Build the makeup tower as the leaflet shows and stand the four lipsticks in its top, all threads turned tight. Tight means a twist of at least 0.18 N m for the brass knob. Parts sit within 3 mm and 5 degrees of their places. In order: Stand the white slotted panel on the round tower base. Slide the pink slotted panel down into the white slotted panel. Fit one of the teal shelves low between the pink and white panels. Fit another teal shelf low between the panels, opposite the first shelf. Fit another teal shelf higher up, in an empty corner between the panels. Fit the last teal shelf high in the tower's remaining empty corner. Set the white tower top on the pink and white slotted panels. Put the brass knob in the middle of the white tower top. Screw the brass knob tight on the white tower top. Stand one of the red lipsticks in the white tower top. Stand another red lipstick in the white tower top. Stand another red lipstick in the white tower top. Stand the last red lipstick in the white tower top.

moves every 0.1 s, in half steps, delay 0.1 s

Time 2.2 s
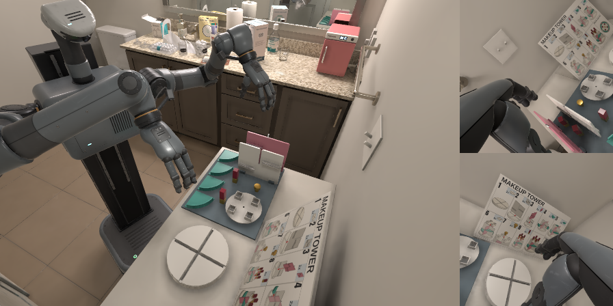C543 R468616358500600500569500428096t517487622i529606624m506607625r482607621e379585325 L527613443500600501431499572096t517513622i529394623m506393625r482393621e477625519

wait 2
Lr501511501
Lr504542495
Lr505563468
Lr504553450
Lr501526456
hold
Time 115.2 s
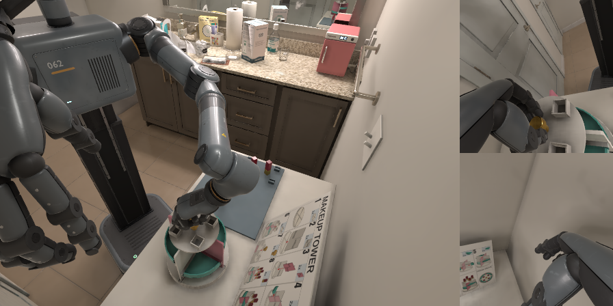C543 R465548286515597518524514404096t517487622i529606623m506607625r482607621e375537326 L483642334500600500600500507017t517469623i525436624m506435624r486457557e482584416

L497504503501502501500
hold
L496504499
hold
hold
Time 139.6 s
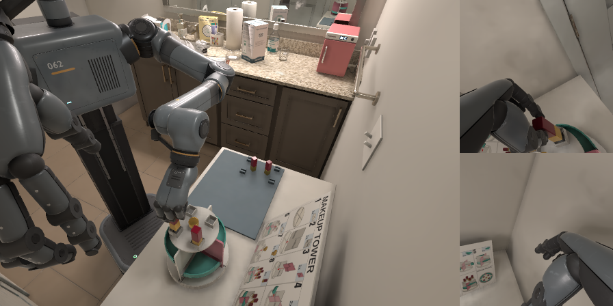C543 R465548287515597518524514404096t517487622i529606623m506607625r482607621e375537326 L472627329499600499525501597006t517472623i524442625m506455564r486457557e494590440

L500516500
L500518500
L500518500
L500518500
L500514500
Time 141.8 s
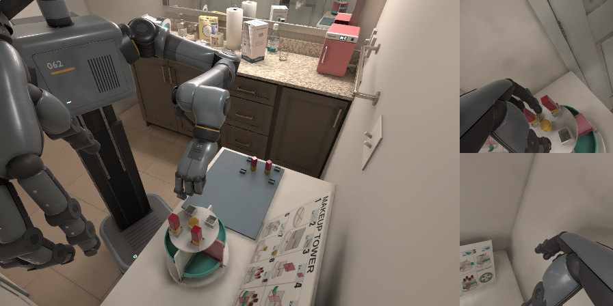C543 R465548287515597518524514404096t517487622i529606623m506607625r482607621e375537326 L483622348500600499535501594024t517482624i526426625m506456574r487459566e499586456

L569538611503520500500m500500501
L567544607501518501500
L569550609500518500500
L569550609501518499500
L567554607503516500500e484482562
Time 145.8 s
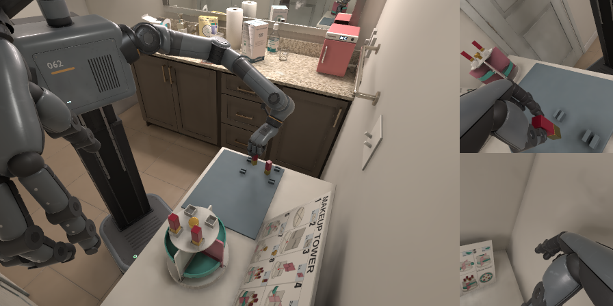C543 R465548287515597518524514404096t517487622i529606623m506607625r482607621e375537326 L533666430500600500573500569004t516468624i525438625m506456568r487459560e491588497

L498498496
L489486482500498500500m500500497
L477470466500494500500m500499498r500499499
L460456442500488500500e505474507
L448446420500484500500
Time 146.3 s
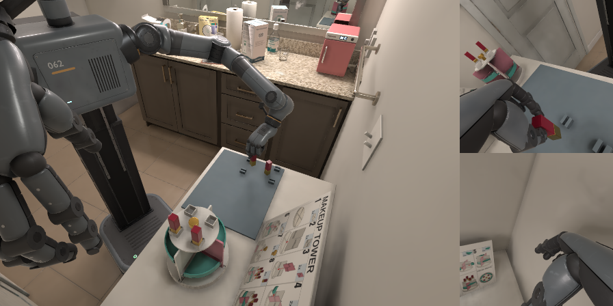C543 R465548287515597518524514404096t517487622i529606623m506607625r482607621e375537326 L530662425500600500570500571004t516468623i525438625m506456564r487458557e491587498

L439440407500482500500
L434438400500480500500
L432442400501480501500
L434442400499480501500
L434444400499480501500
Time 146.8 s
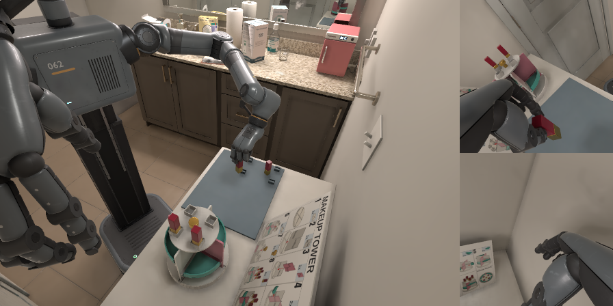C543 R465548287515597518524514404096t517487622i529606623m506607625r482607621e375537326 L514647399500600501557499582005t516468623i525438625m506455564r487458557e494582496

L434446400499480501500
L431446397500480500500e518506441
L431448397500478500500e518506433
L433450398500478500500
L433454398499478501500
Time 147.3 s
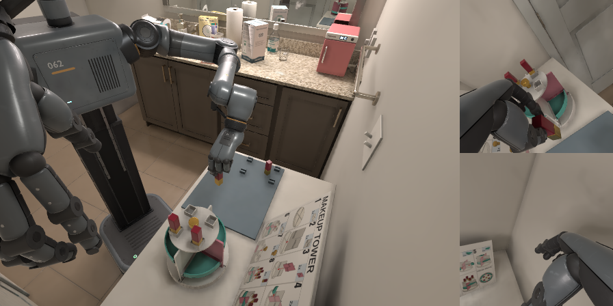C543 R465548287515597518524514404096t517487622i529606623m506607625r482607621e375537326 L496633371500600501541499591005t516468623i525438625m506455564r487458557e498584482

L433458398497480500500
L437468405499480499500
L451484426500484500500
L469500450499490501500
L485506475
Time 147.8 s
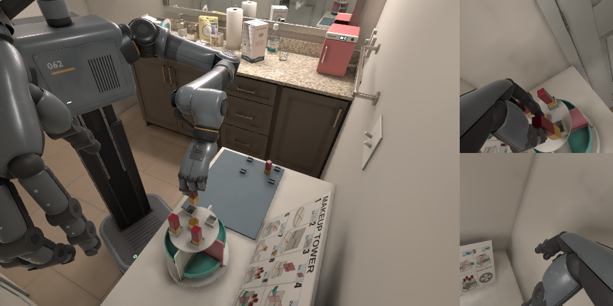C543 R465548286515597518524514404096t517487622i529606623m506607625r482607621e375537326 L481625347500600501525499597004t516468623i525438625m506455564r487458557e499588459

L497504494499498499500
hold
L500500503
L499500501499498501500
L499504501497494503500
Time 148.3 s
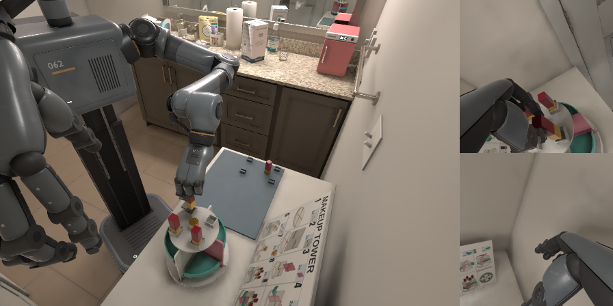C543 R465548287515597518524514404096t517487622i529606623m506607625r482607621e375537326 L480626346500600500524500597004t516468623i525438625m506455564r487458557e498589456

L500506503494490503500
L500508503496492502500
L500510503
L500514500
L499516499
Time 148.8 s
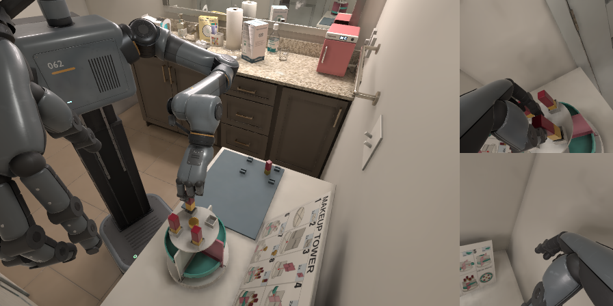C543 R465548287515597518524514404096t517487622i529606623m506607625r482607621e375537326 L480628346499600497518503598004t516468623i525438625m506455564r487458557e498591459

L499518499
L500518500
L501518501
L500514503
L499508501
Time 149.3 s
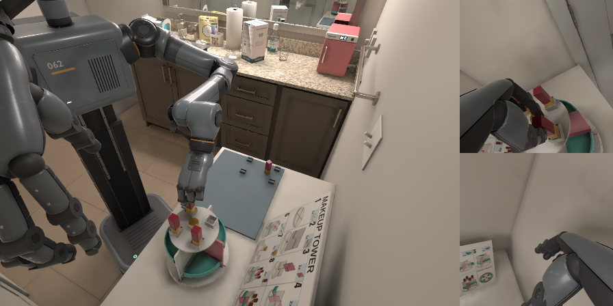C543 R465548287515597518524514404096t517487622i529606623m506607625r482607621e375537326 L480633346499600498518503598005t516468623i525438625m506455564r487458557e497593459

hold
hold
hold
Lt502495499i500506499
Lt500501500i500501500
L500498500i500499500
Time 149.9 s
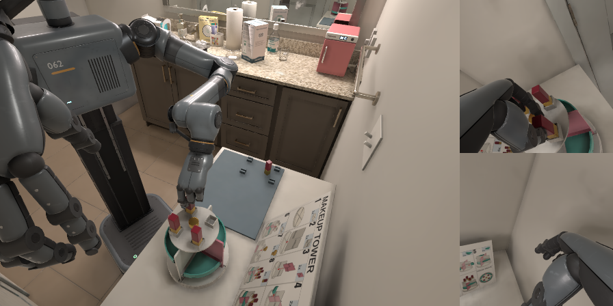C543 R465548287515597518524514404096t517487622i529606623m506607625r482607621e375537326 L480633346499600497518503598005t516468623i525438625m506455564r487458557e497593459

Lt500502500i500499500
L500498500t500502500i500498500
L500492500t500502500i500497500
L501474501t500508500i501492500m500501504r500501504
L503456506t501510500i501491500m500501507r500502506
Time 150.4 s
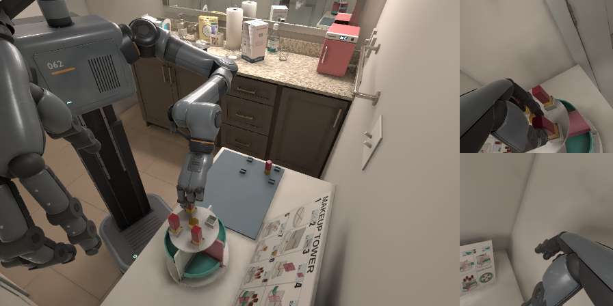C543 R465548287515597518524514404096t517487622i529606623m506607625r482607621e375537326 L480632346499600497518503598009t516471624i525435625m506455564r487458557e497593459

L519446523500504500500m500502507r500502506
L539448546500510500500m500500506r500501505
L564472575501514499500t500502500m500500504r500500504e510460572
L581502595501518499500m500499503
L588524602501520501500r500500502
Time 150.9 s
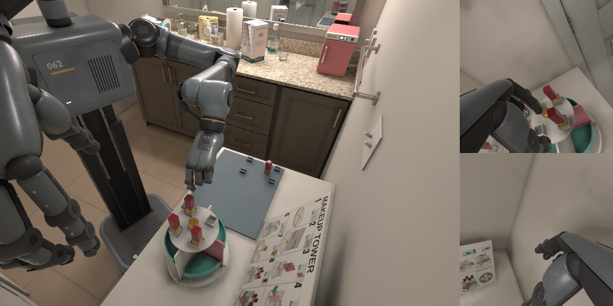C543 R465548286516597518524514404096t517487622i529606623m506607625r482607621e375537326 L488621355499600497524503597023t517481624i526426625m506457573r487460565e500585468

L590538601501522501500
L588548596503520500500m500500501
L587552595503520500500
L584556595501520499500
L584560595501520499500
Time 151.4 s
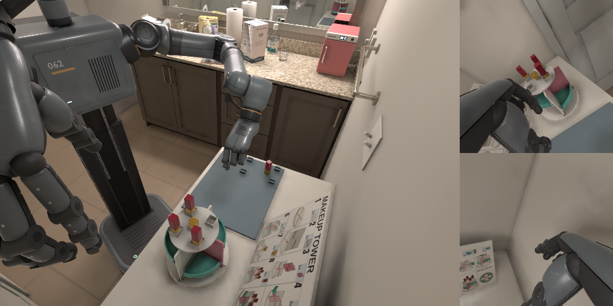C543 R465548287515597518524514404096t517487622i529606623m506607625r482607621e375537326 L511631382499600499542502591023t517482624i526426625m506456575r487460567e497582487

L582562594501518499500e494504516
L584564592501518499500
L579568588501518499500
L578574587501520499500
L575572581501518499500
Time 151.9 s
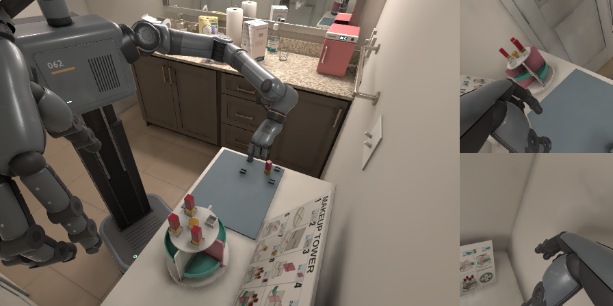C543 R465548287515597518524514404096t517487622i529606623m506607625r482607621e375537326 L533648407499600499557501582023t517482624i526426625m506456575r487460567e495585492

L567572575501516499500
L551564557501512499500
L531550534501508499500
L513528515
L503508503
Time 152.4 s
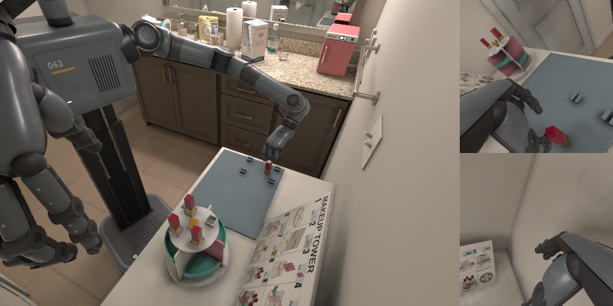C543 R466548287515597518524514404096t517487622i529606623m506607625r482607621e375537326 L548665425499600499567501574023t517482624i526426625m506456575r487460567e495593483

hold
hold
hold
hold
L501514501t500494500i500506500
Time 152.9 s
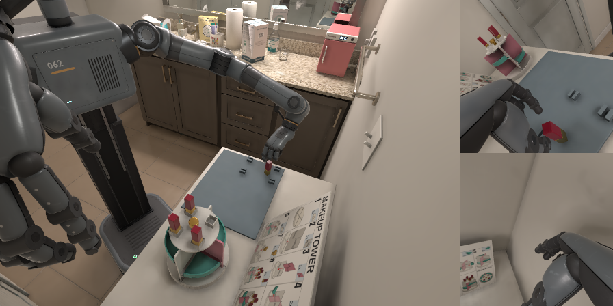C543 R465548287515597518524514404096t517487622i529606623m506607625r482607621e375537326 L548666425499600500567500574023t517482624i526426625m506456575r487460567e495593482

L501526501
L501532499i500507500
L500530497t500495500i500507500
L499526499t500496500i500507500
L500518500t500496500i500507500
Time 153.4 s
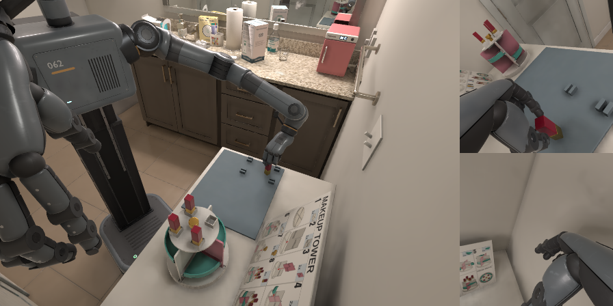C543 R465548287515597518524514404096t517487622i529606623m506607625r482607621e375537326 L549673425499600500567501574012t517475624i525435625m506456575r487460567e495596479

Lt500496500i500507500
Lt500495500i500507500
Lt500498499i500504498
Lt501494498i500507497m500500498r500500498
Lt501489497i499510495m500500497r500500497
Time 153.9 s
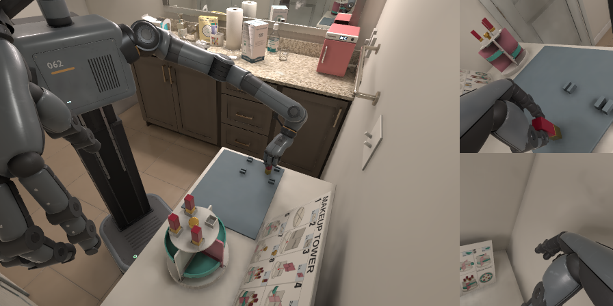C543 R465548287515597518524514404096t517487622i529606623m506607625r482607621e375537326 L549675425500600500567500574007t516473624i525441626m506456575r487460567e495597478

Li499510496
L500490500t502488497i499511496m500500497r500500497
L499476501m500500497r500500497e504482517
L499460501m500500497
L499454501m500500497r500500497
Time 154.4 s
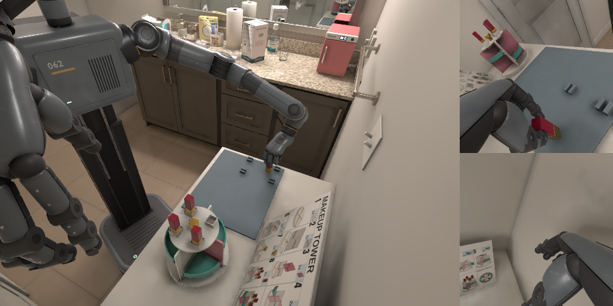C543 R465548287515597518524514404096t517487622i529606623m506607625r482607621e375537326 L549672426500600500567500574006t516471623i525441625m506456570r487460562e495596479

L499468501500500500500
L500488500m500500497r500500497
hold
Lm500500497r500499498
L498498496
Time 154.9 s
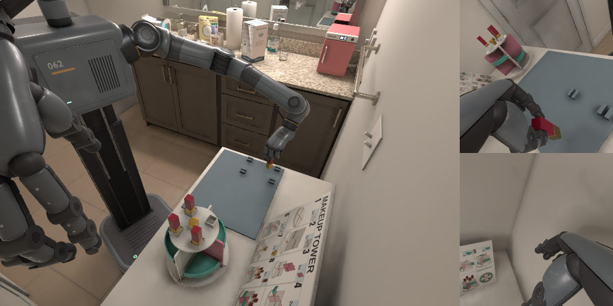C543 R465548287515597518524514404096t517487622i529606623m506607625r482607621e375537326 L549666426500600500567500574005t516471623i525441625m506456566r487460558e496593482

L488486484500498500500
L477470466500494500500t503489497m500499498r500499499
L460454440500490500500
L447446419500486500500
L439442404500484500500
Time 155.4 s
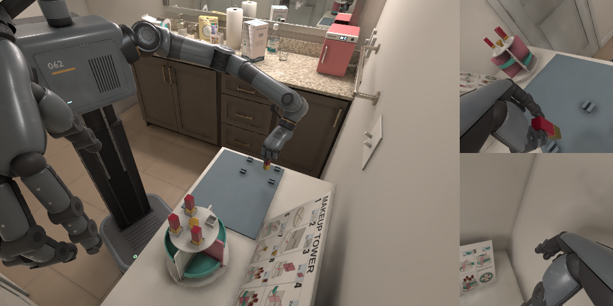C543 R465548287515597518524514404096t517487622i529606623m506607625r482607621e375537326 L543659416500600500563500578006t516471623i525441625m506455563r487458557e495591485

L436440398500484500500e506482497
L433442396500482500500e508482488
L433444396500482500500e510488477
L434446397499482501500
L434446397499482501500
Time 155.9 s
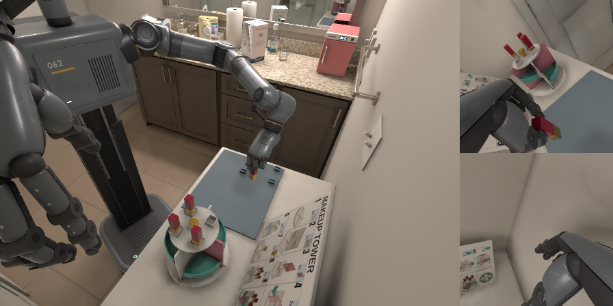C543 R465548287515597518524514404096t517487622i529606623m506607625r482607621e375537326 L526644388500600501550499587006t516471623i525441625m506455563r487458557e497587484

L433448396500482500500t504490498r500499500
L433448396500484500500
L431450391499482501500
L433454393499482501500
L433458396499482499500
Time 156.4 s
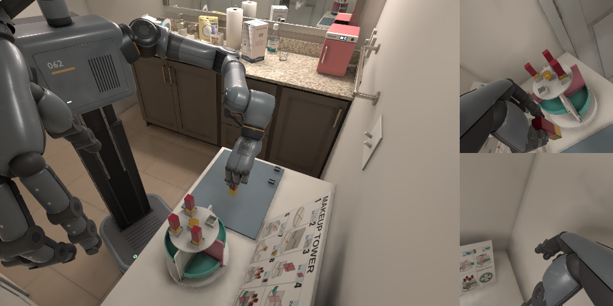C543 R465548287515597518524514404096t517487622i529606623m506607625r482607621e375537326 L508631359500600501535500594006t517472623i525441625m506455563r486457557e499587469

L437468402499484499500e496492421
L451484423500488500500
L468500449500490500500
L485506475
hold
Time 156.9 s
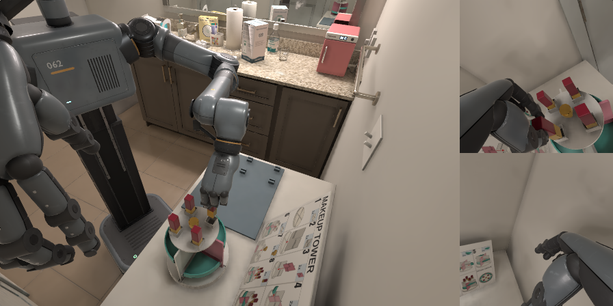C543 R465548286515597518524514404096t517487622i529606623m506607625r482607621e375537326 L495626338500600501524499597006t517472624i525441625m506455563r486457557e498586450

hold
L500500503
hold
L497502497500502497500
L495502493500506494500
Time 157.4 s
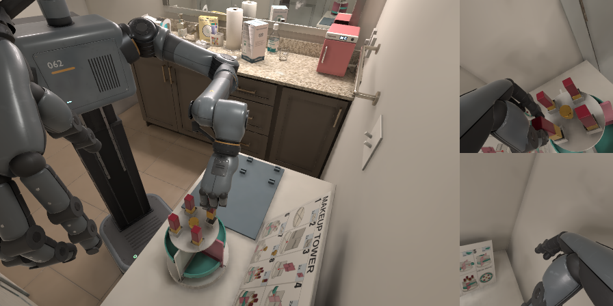C543 R465548287515597518524514404096t517487622i529606623m506607625r482607621e375537326 L495626338500600500524500597006t517472624i525441625m506455563r486457557e498587449

L497506494500504494500
L499510499t502489497
L499514501
L499516501
L500518500
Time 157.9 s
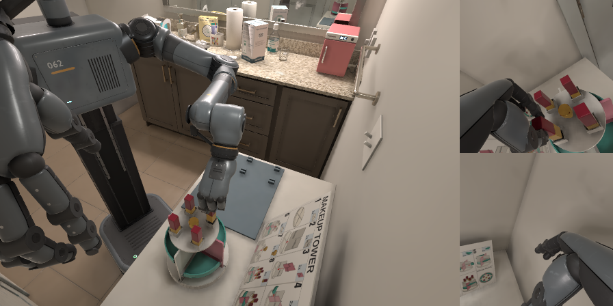C543 R465548287515597518524514404096t517487622i529606623m506607625r482607621e375537326 L494629337503600500526499597006t517471623i525441625m506455563r486457557e497588448

L500518500
L500518500
L500514500
L500508500
hold
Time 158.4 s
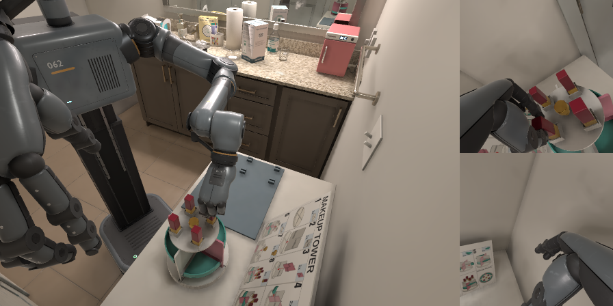C543 R465548287515597518524514404096t517487622i529606623m506607625r482607621e375537326 L494633337503600500526499597006t517471623i525441625m506455563r486457557e497590448

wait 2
L500498500t501495499i500506498
Lt500499500i500501500
L500496500t500501500i500499500
Lt500501500i500498500
L499496501t500502500i500498500
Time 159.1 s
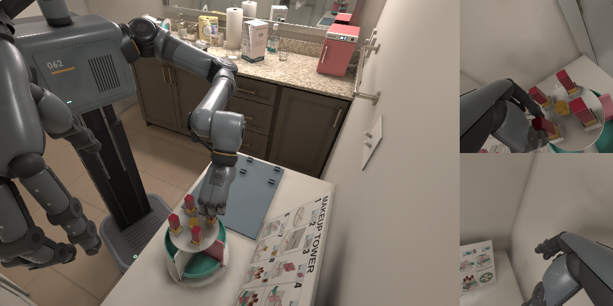C543 R465548287515597518524514404096t517487622i529606623m506607625r482607621e375537326 L494633337503600500526499597009t517473624i525440625m506455563r486457557e497590448

L499494501t500503500i500497500
L501478501t500508500i501490500m500501504r500501504
L500460506t500513500i501485500m500502507r500501505
L501444531t500512500i501485500m500501509r500501505
L502440564t500507500r500501505
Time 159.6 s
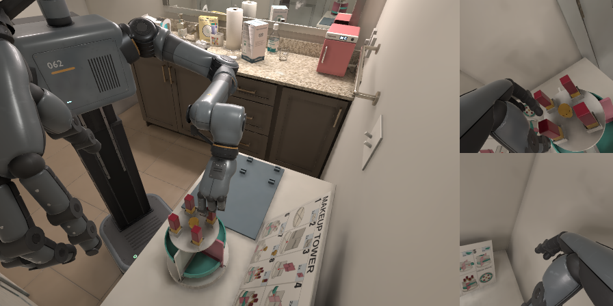C543 R465548287515597518524514404096t517487622i529606623m506607625r482607621e375537326 L494627338503600500526499597024t517483624i526427625m506457568r487458561e497588449

L503446598500500503500t500502500m500499505r500501505
L503460619r500501504
L505480629502500504500e500470627
L503500622500500506500m500500501e490464621
L501520588
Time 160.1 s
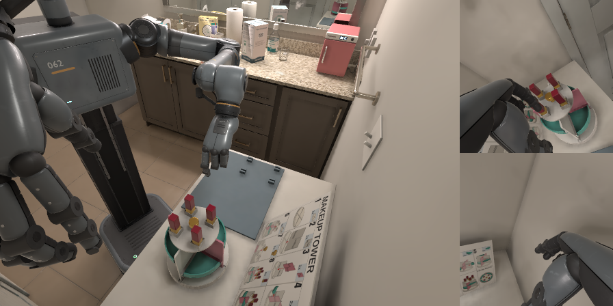C543 R465548287515597518524514404096t517487622i529606623m506607625r482607621e375537326 L495616366502600499525500597031t517487624i526421625m506456574r487460566e500581473

L500530551
L500522521
hold
hold
hold
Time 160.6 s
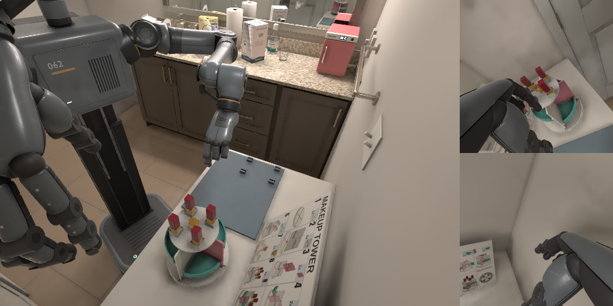C543 R465548287515597518524514404096t517487622i529606623m506607625r482607621e375537326 L495621376500600499526500597031t517487624i526421625m506456575r487460566e498578488

hold
hold
hold
hold
hold
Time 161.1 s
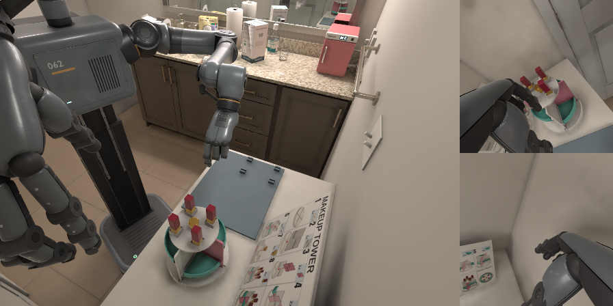C543 R465548287515597518524514404096t517487622i529606623m506607625r482607621e375537326 L495621376500600500526500597031t517487624i526421625m506456575r487460566e498578487

L500500500
hold
hold
hold
hold
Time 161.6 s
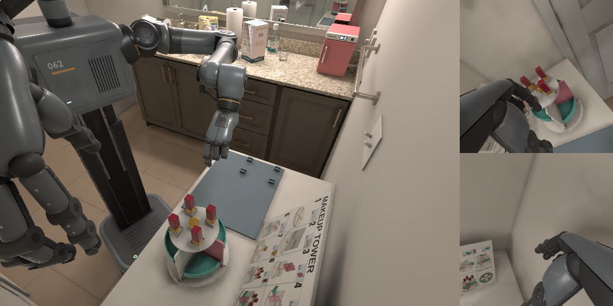C543 R465548287515597518524514404096t517487622i529606623m506607625r482607621e375537326 L495621376500600500526500597031t517487624i526421625m506456575r487460566e498578487

done
